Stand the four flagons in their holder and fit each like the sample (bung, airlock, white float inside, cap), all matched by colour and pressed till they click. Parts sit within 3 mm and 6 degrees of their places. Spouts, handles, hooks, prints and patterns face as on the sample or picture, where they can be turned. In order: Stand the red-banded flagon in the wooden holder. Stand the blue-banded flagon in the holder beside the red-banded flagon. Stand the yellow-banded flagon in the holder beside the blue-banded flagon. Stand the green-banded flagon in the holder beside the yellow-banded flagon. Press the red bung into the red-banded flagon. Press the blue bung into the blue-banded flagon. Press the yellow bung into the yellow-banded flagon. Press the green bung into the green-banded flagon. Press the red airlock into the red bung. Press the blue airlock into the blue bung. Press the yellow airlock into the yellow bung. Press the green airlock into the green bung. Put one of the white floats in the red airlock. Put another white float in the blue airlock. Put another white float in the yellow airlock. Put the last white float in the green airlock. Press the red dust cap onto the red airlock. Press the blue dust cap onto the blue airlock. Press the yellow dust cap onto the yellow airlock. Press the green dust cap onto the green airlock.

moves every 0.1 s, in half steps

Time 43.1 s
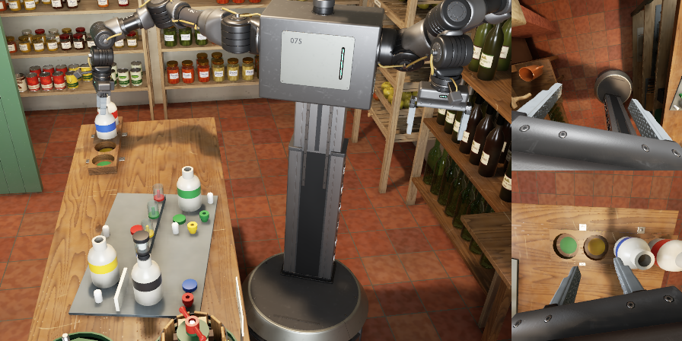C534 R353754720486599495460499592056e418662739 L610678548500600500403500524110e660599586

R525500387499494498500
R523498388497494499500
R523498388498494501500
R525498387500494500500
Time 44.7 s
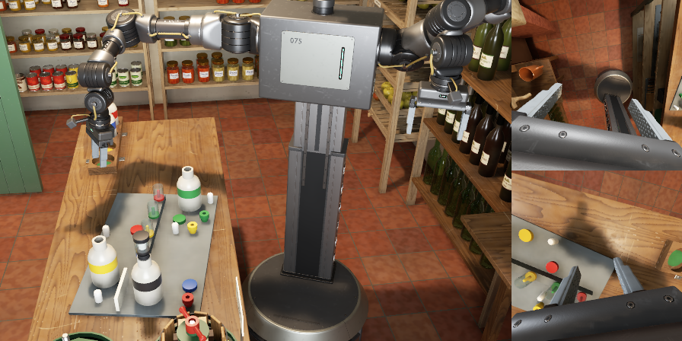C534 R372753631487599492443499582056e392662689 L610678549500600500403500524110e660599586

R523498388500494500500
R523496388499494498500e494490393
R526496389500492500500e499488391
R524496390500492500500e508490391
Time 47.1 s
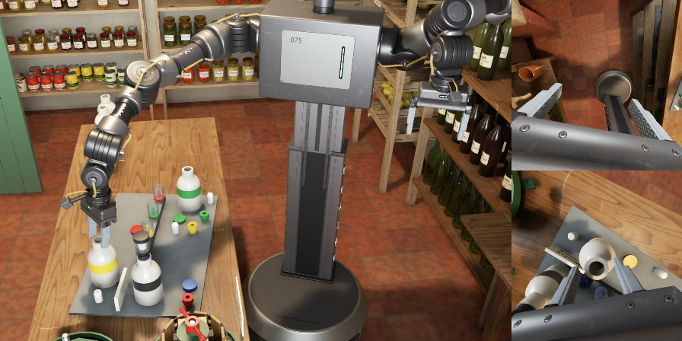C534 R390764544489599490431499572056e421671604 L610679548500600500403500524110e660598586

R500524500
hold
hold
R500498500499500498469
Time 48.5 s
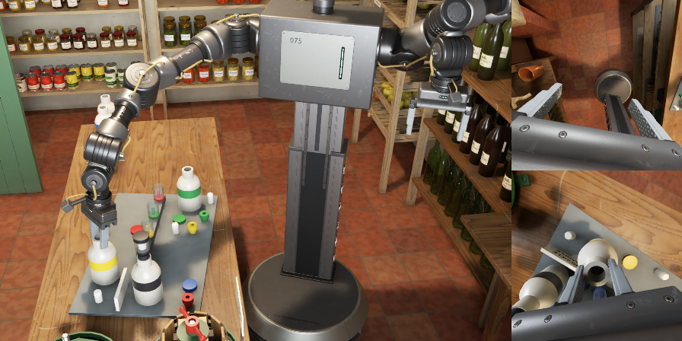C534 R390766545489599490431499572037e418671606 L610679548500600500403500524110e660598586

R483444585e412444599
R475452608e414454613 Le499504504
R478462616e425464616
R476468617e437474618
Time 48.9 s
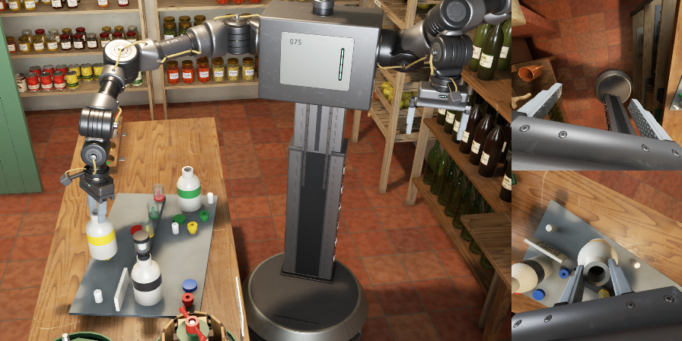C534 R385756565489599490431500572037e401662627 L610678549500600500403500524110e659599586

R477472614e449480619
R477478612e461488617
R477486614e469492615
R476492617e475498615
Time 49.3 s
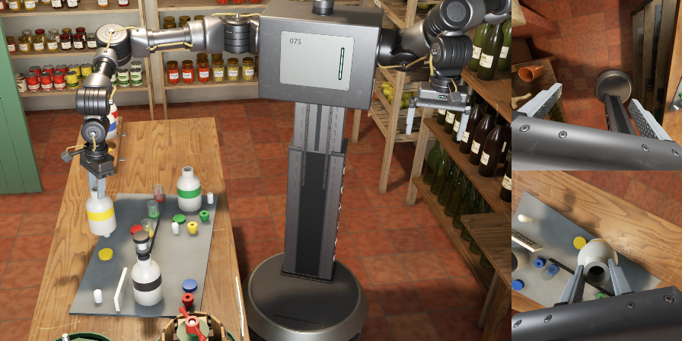C534 R380753588489599490431500572037e393660651 L610679548500600500403500524110e660599586

R476494619e484502616
R476494617e490504614
R475494615500498500500e498506614
R477496614
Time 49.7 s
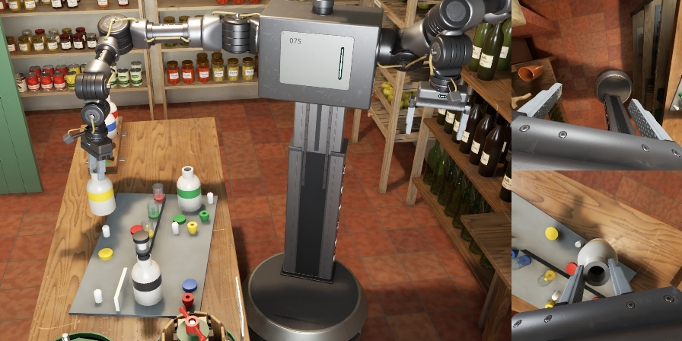C534 R375753612489599489430500572037e390660675 L609678548500600500403500524110e660599586

R478494616
R478494616
R476494617
R478496616e529512600
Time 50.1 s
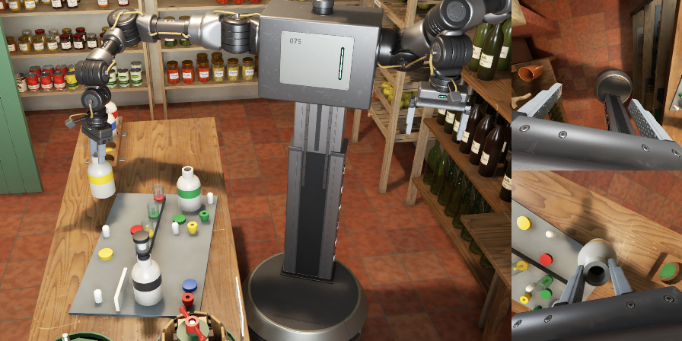C534 R370753636489599490430500571037e394662697 L610678548500600500403500524110e660599586

R477494614e534514596
R477494614e536514589
R477496614e538506580
R478496616e541502577
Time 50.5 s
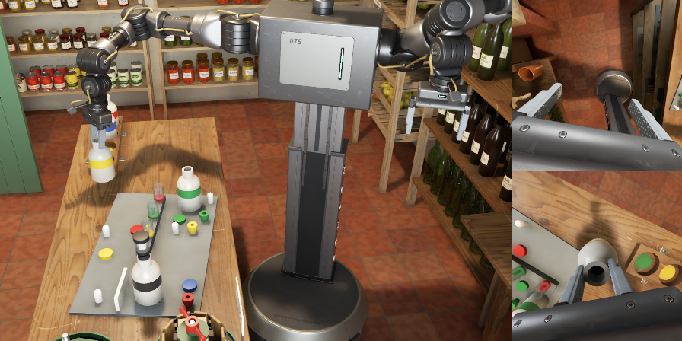C534 R365753660490599490430500571037e401665716 L610678548500600500403500524110e660599586

R477494614e541500569
R478494616e541500563
R475494615
R477494614
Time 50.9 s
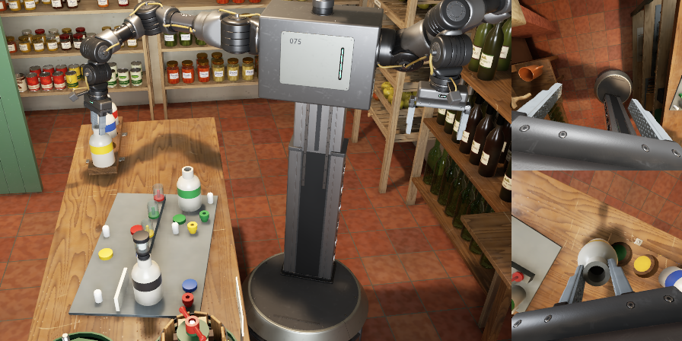C534 R359753683490599489430500571037e409665729 L610678549500600500403500524110e660599586

R477494614
R477494614501498502500
R477496614
R479500601
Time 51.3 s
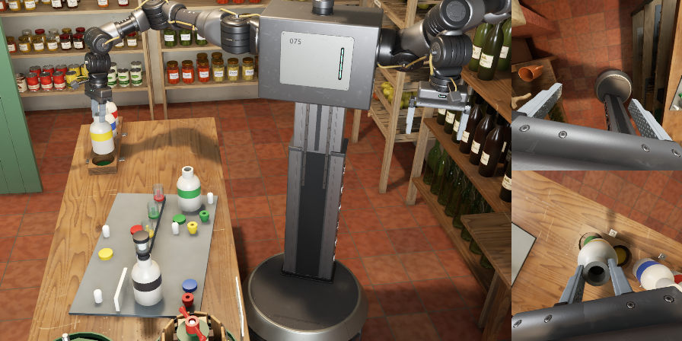C534 R354754707489599489429500571037e415662736 L610678549500600500403500524110e660599586

R484506583
R488512561
R493512538
R499506517
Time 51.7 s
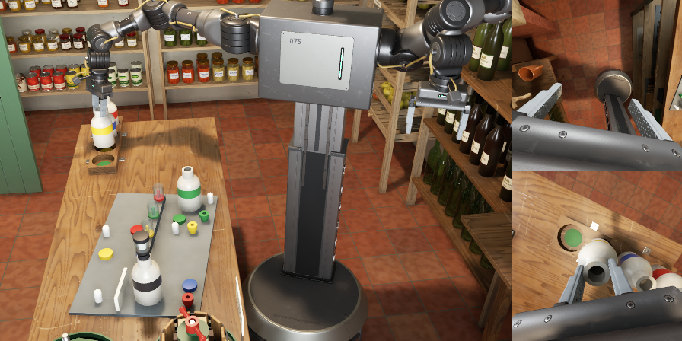C534 R351757720489599489429500571037e415663736 L609678549500600500403500524110e660599586

hold
hold
hold
R502492499
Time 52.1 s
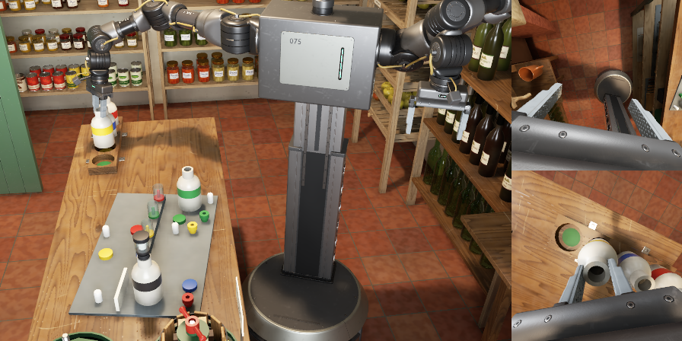C534 R351758721489599489429500571037e415663736 L610678549500600500403500524110e660599586

R502494499
R502502499
R502510499
R502514499
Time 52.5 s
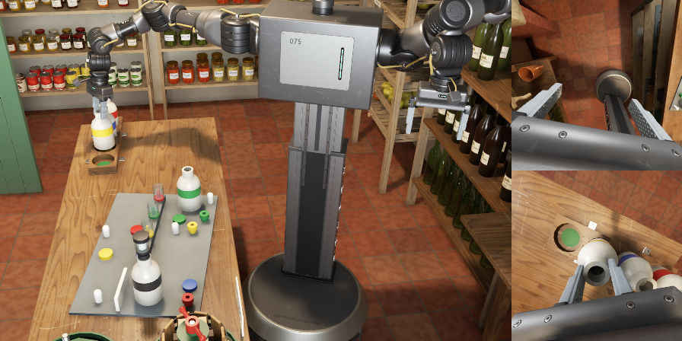C534 R351760721489599490429500571037e414664735 L610678549500600500403500524110e660599586

R501512497
R501514497
R502518499
R504520499
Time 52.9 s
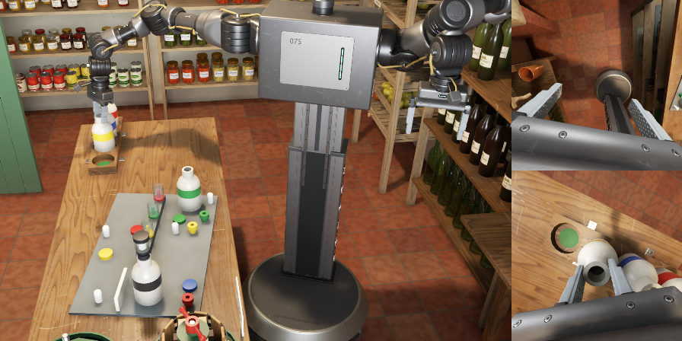C534 R351765721489599490429500571037e414667734 L610678549500600500403500524110e659599586

R502518499
R503512501
R503508501
hold
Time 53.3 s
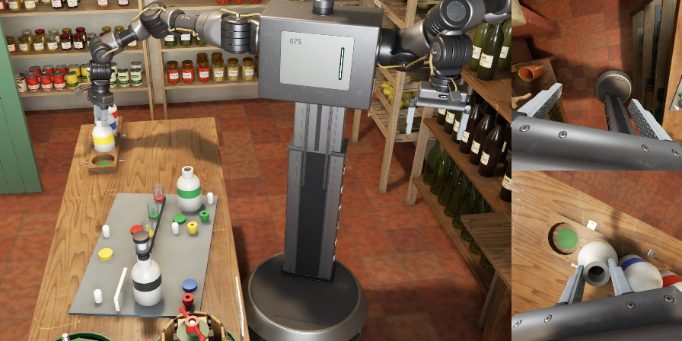C534 R351768721489599489429500571037e413669733 L610678548500600500403500524110e660599586

hold
hold
hold
R500496500500500500500
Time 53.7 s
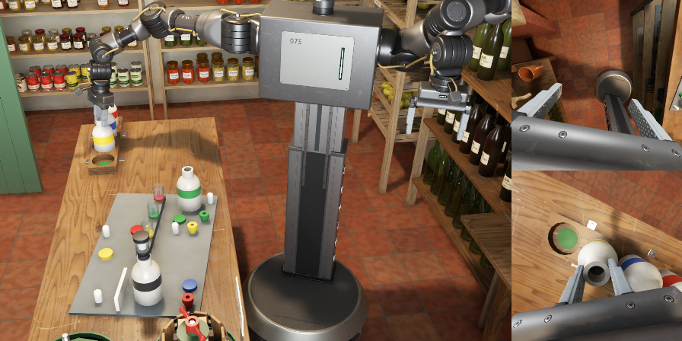C534 R351768721489599489429500571037e413669733 L610678549500600500403500524110e660599586

hold
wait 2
R502494499
hold
hold
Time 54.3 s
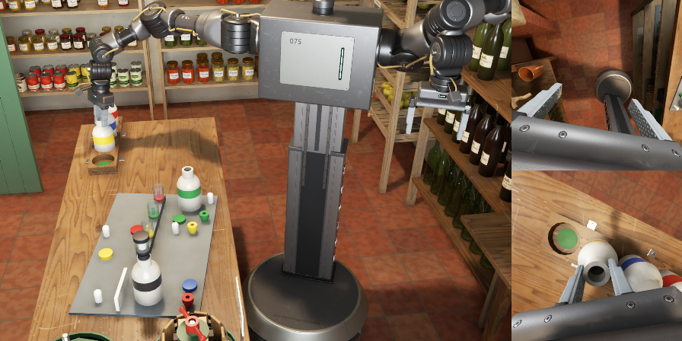C534 R351768721489599489429499571037e413669733 L610678549500600500403500524110e659599586

hold
hold
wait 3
R502498499500500500514
hold
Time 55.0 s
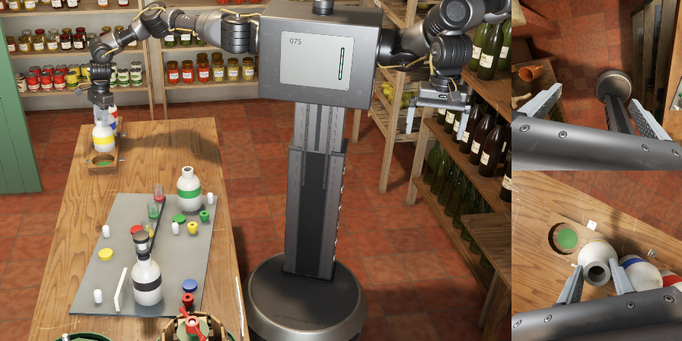C534 R351767721489599489429500571049e413669733 L610678549500600500403500524110e659599586

hold
hold
R500498500
R501482502
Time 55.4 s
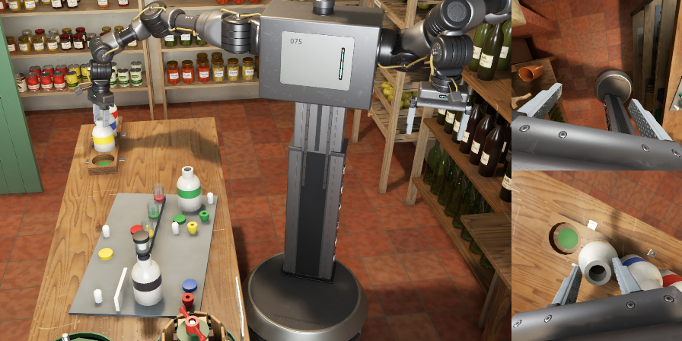C534 R351767721489599489429500571051e413669733 L610678548500600500403500524110e660599586

R502464499
R519448486499494498500
R535442466500486500500
R555454449500476500500
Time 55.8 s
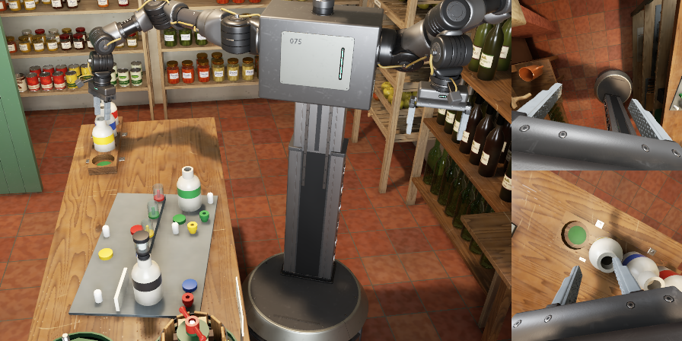C534 R354758718490599489426500568051e416663737 L610678548500600500403500524110e659599586

R566472437498466501504
R568486435498462501500
R562494437498460501500
R557498442497460499500
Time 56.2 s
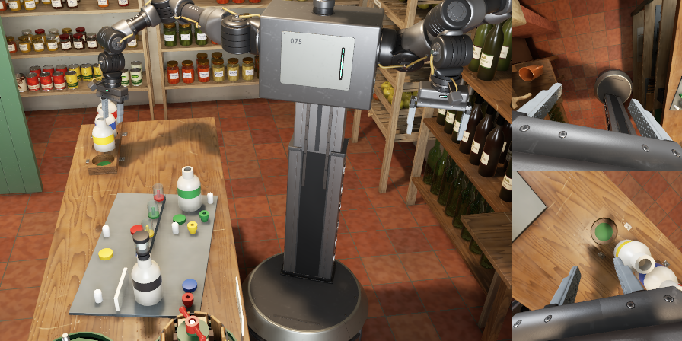C534 R369754703492599486410499544055e421659742 L610678549500600500403500524110e659599586

R554498445497460499500e504498507
R553498450498462501500
R552498452498462501500
R549498455497462499500
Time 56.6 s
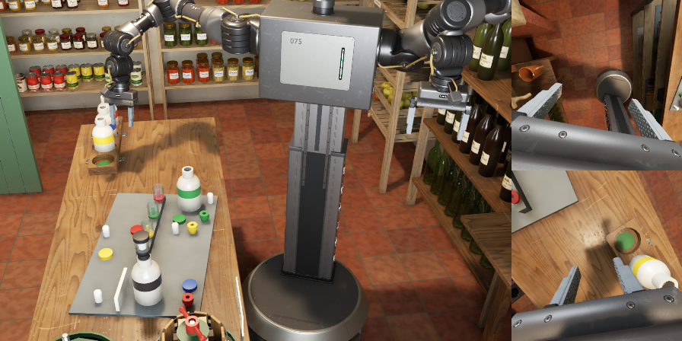C534 R380754693496599483402499518055e422658743 L610678548500600500403500524110e659599586

R546498454497460499500
R546498454497460499500
R547498456497460499500e491502492
R546498458497462499500
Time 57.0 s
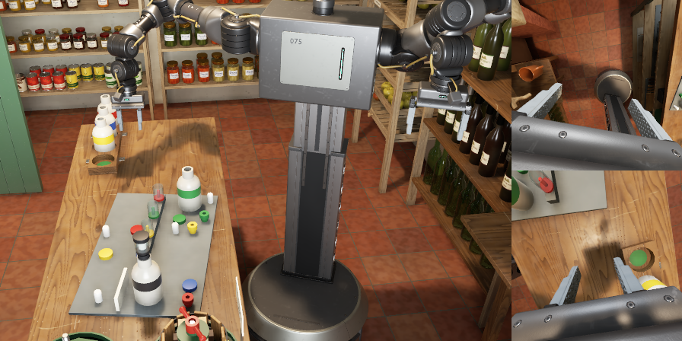C534 R388753685501598482400500493055e420657741 L610678548500600500403500524110e659599586

R546498458497462499500
R546498458498462501500
R546498458498462501500
R544498459499462498500
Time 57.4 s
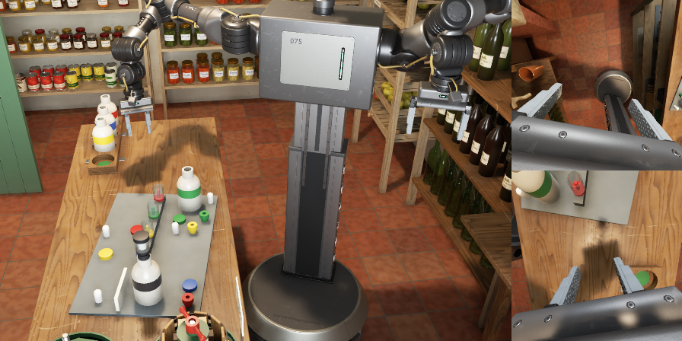C534 R399753675507598481407499463055e417656738 L610678548500600500403500524110e659599586

R544498459499460498500
R544498459497460499500e478506476
R546498458497462499500e476508472
R546496458499462498500e471506467
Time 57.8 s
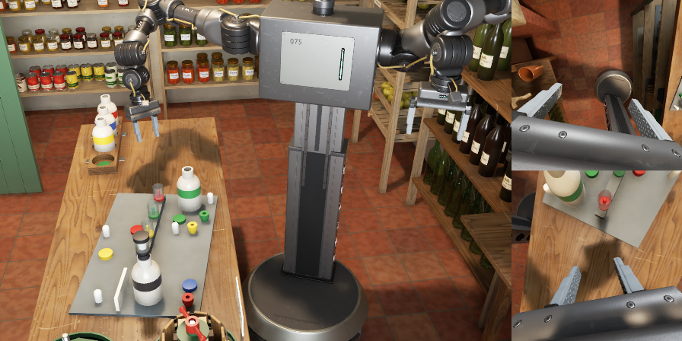C534 R407753668512598483419500441055e412657732 L610679548500600500403500524110e659599586

R548496458499462498500
R547498456499462498500
R547498456499462498500
R549498455497460499500
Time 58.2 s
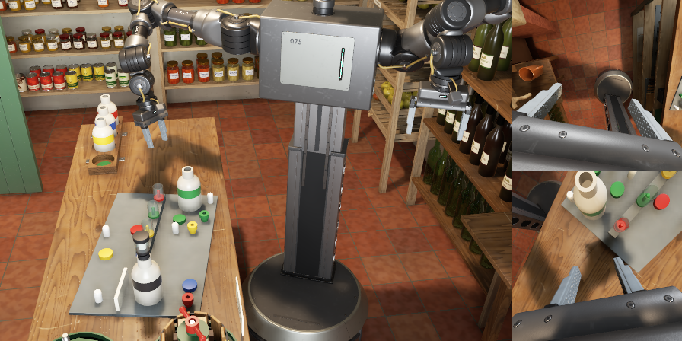C534 R418752658518598487441500419055e405658723 L610678548500600500403500524110e659599586

R551498455497460499500
R554498452499462498500
R557496448499462498500
R558498444499462498500
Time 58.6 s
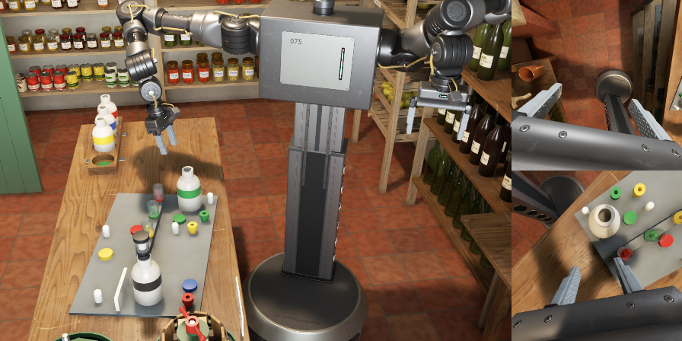C534 R429751648521597492465500406055e397659709 L610678549500600500403500524110e659599586

R563500440499462498500
R564506442501464497500
R560510445499470498500
R545516456499478498500
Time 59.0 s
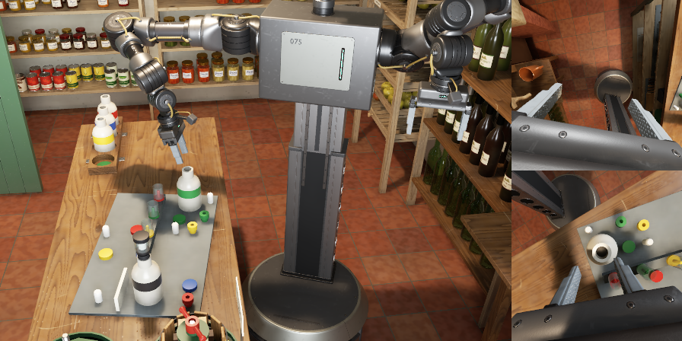C534 R441753636524597497488500401055e391663686 L610679548500600500403500524110e659599586

R531518471499486498500
R515514487
R505506496
hold
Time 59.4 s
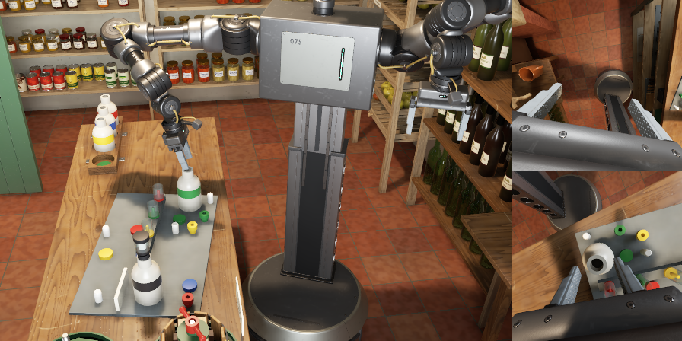C534 R444755633525597498492500400055e391665677 L610678548500600500403500524110e659599586

hold
hold
R500528500
R501554502e500512481
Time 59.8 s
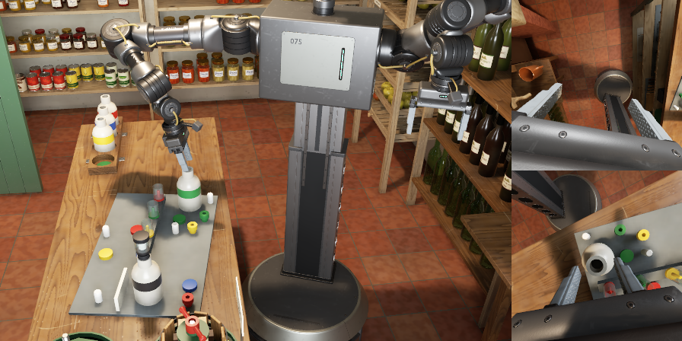C534 R444759633525597498492500400055e391666677 L610678548500600500403500524110e659599586

R499560504
R499544503
R501522502
R500506500
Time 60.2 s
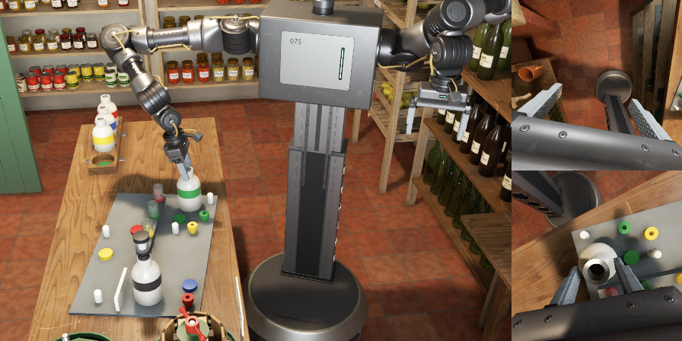C534 R444767634525597498492500400055e391668674 L610678548500600500403500524110e660599586

hold
R500500500500500500469
hold
hold
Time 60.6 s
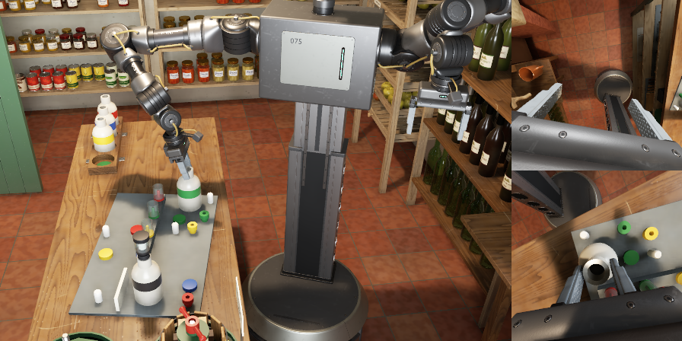C534 R444767634525597498492500400043e391668674 L610678548500600500403500524110e660599586

hold
hold
hold
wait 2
R497478503
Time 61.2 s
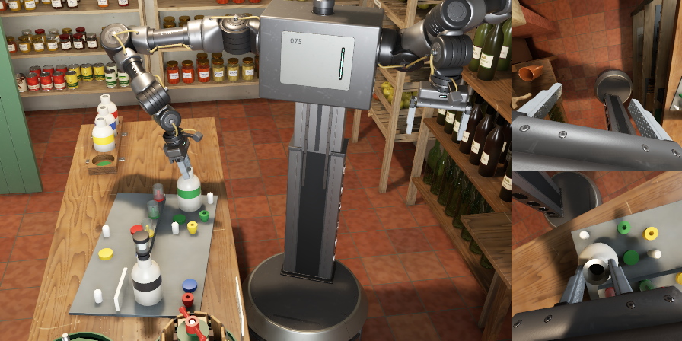C534 R444767634525597498492500400037e391668674 L610678548500600500403500524110e660599586

R488454510
R476428518
R463410528
R454402533
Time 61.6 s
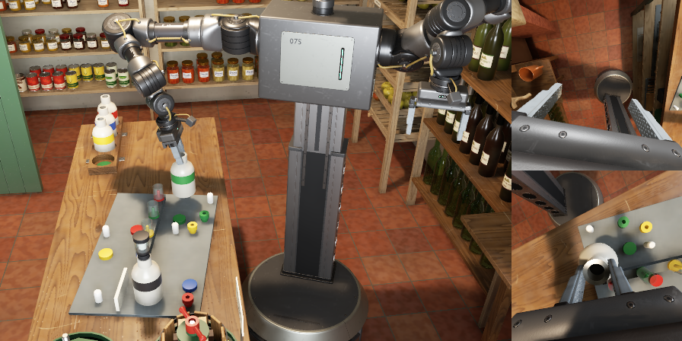C534 R438752638525597499492501400037e391663684 L610678548500600500403500524110e659599586

R447408538
R437434545
R428464552
R426500553e527482573
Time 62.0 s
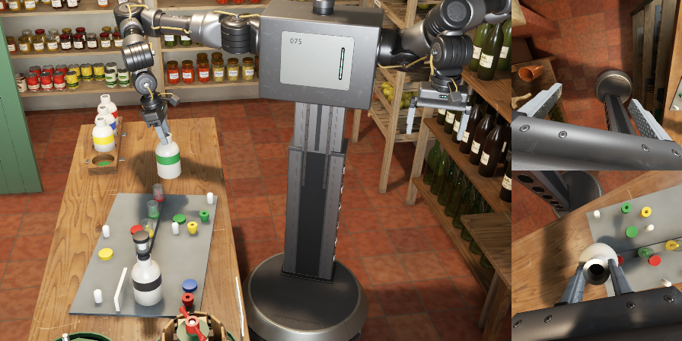C534 R425741648525597498492500400037e396660704 L610678548500600500403500524110e660599586

R430522549e521480552
R432530551
R431524549500502500500
R425516555
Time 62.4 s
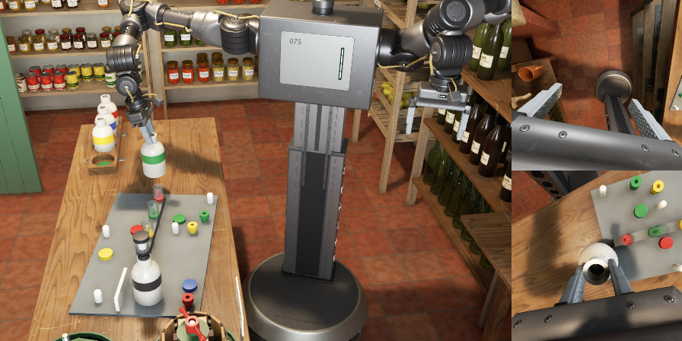C534 R410748658525597498492500400037e400656713 L610678548500600500403500524110e660599586

R416508560
R412504566e514492525
R412504566501502502500e510494518
R411506564e504496507
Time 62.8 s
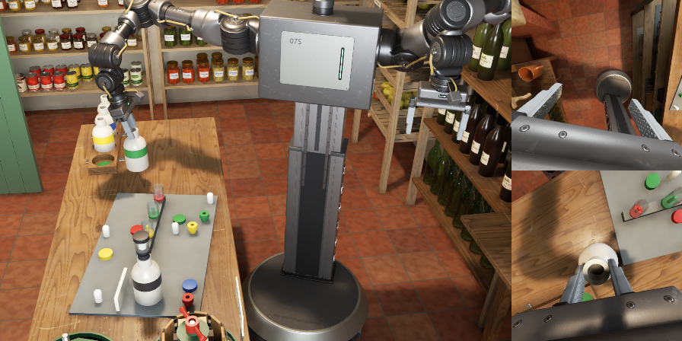C534 R392750671525597497491500400037e402654718 L610678549500600500403500524110e660599586

R410506562e496496495 Le500500500
R411506564
R411504564
R411504564
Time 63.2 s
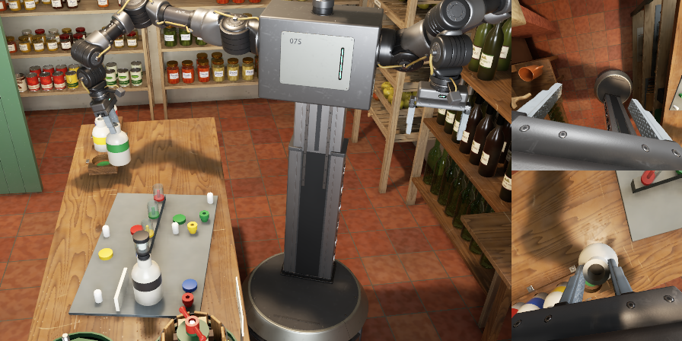C534 R373752684525597497491499400037e401654716 L610678548500600500403500524110e660599586

R415504562503502501500
R425506555
R437508545
R455512531
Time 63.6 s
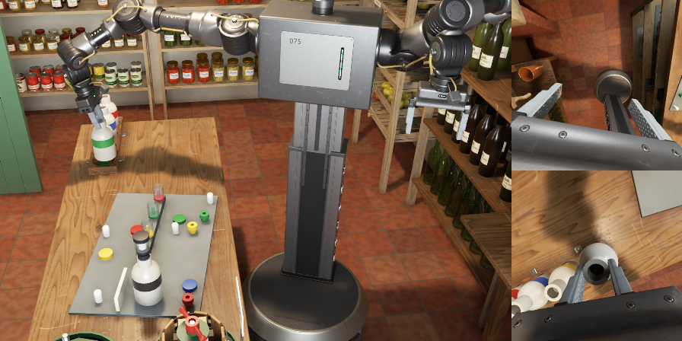C534 R358755695525597497490500400037e396656706 L609678549500600500403500524110e660599586

R472512519
R488506510500500500500
hold
hold
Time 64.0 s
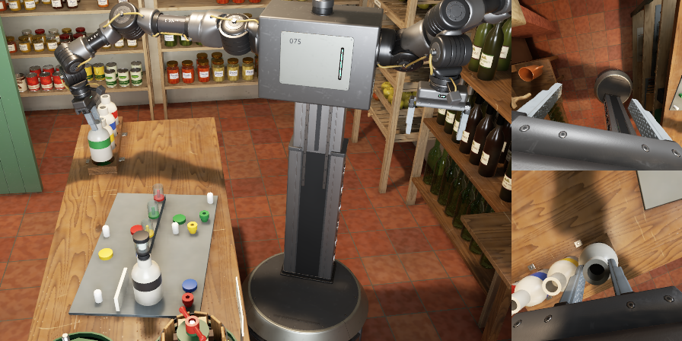C534 R355757697525597497490500400037e395659701 L609678548500600500403500524110e660599586

R504494501
hold
R502500499
R504508501
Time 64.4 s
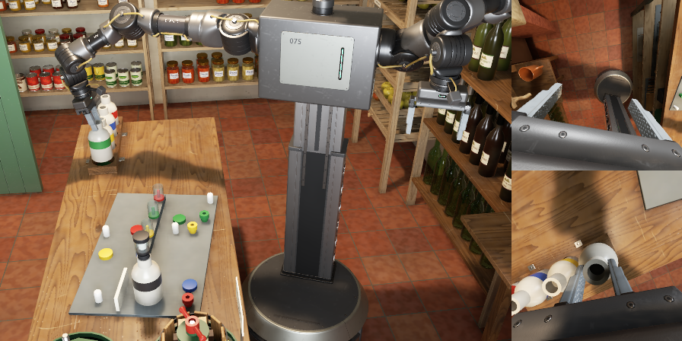C534 R355758697524597497490500400037e395659701 L610678548500600500403500524110e660599586

R504514501
R504514501
R502514499
R502518499
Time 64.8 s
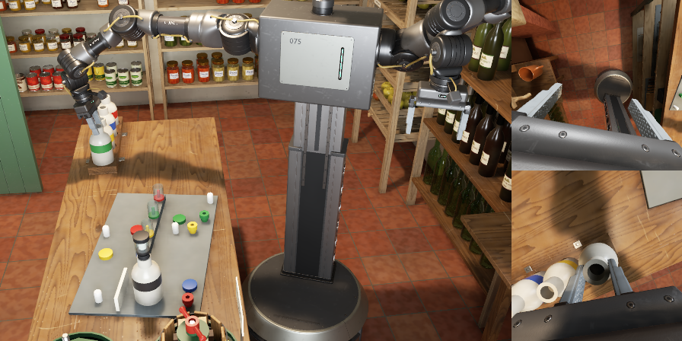C534 R355762697524597497490500400037e394660700 L610678549500600500403500524110e660599586

R500520500
R502518499
R502516499
R503512501
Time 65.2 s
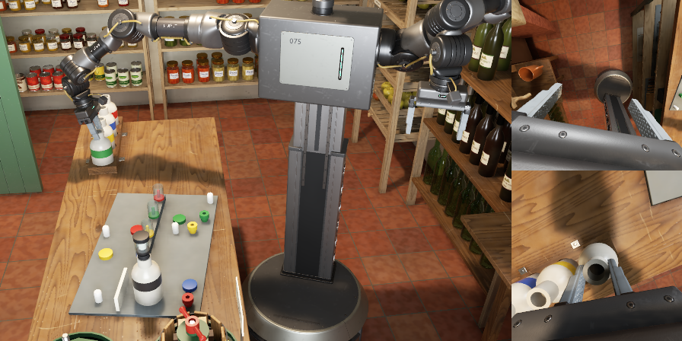C534 R355767697525597497490500401037e394662698 L610678548500600500403500524110e660599586

R503504501
R503504501
hold
hold
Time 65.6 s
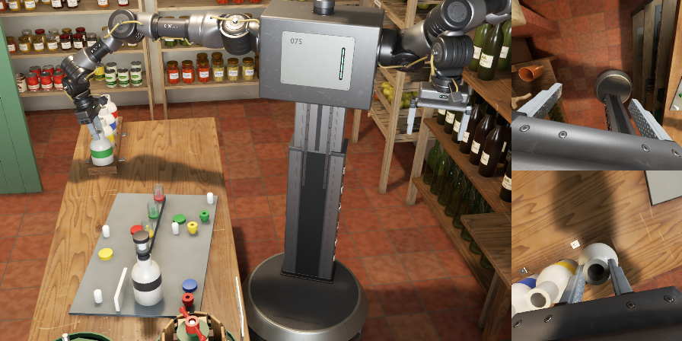C534 R355767697524597497490500401037e394663697 L610679548500600500403500524110e660599586

hold
R500496500
hold
hold
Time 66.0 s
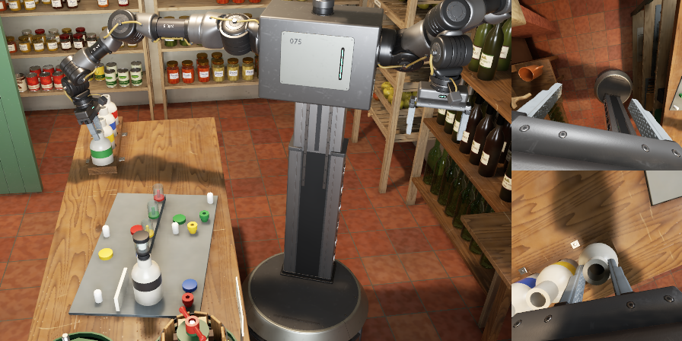C534 R355767697525597497490500400037e394663697 L610678548500600500403500524110e660599586

hold
R502494499
hold
hold
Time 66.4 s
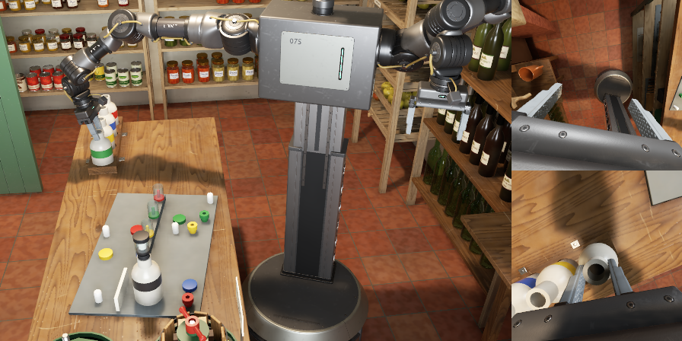C534 R355767697524597498490500400037e394663697 L610678548500600500403500524110e659599586

hold
R500494500500500500515
R502498499
hold
